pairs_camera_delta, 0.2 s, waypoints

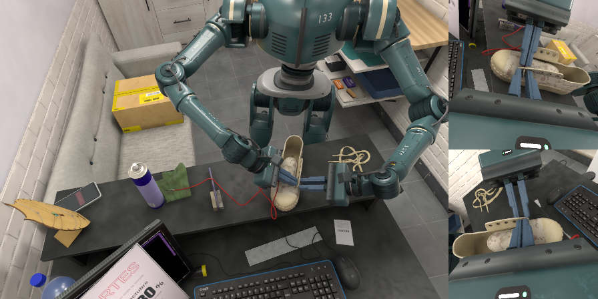R 200 93 818, 81 44 38, -25 85 -46, 1. L 235 103 820, -81 8 58, 24 -86 45, 10. Base. Camera 785, -9 -61 -79

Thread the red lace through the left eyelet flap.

R: position x=+0 y=+0 z=+0 grip=+1 | L: position x=+1 y=-1 z=+0 grip=-10 | base forward=+0 left=+0 turn_left=+0.0
